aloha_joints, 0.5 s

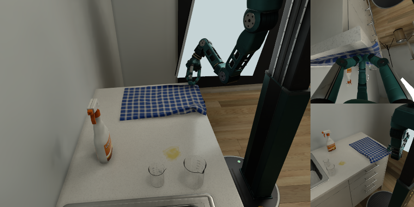R joints 71 17 100 38 -107 -166, 303 -248 27, 24 70 -67, -62 65 45, 0, tips 0 -8 153, 8 5 153, -6 4 154. Torso joints 719. Camera 548 929 688, -1 -83 -56, -100 5 -5
[1.244, 0.299, 1.742, 0.665, -1.873, -2.906, 0.00, 0.000, -0.008, 0.153, 0.008, 0.005, 0.153, -0.006, 0.004, 0.154, 0.719]

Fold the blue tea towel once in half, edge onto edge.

[1.255, 0.297, 1.738, 0.665, -1.874, -2.918, 0.47, 0.000, -0.046, 0.153, 0.039, 0.022, 0.153, -0.039, 0.023, 0.153, 0.719]
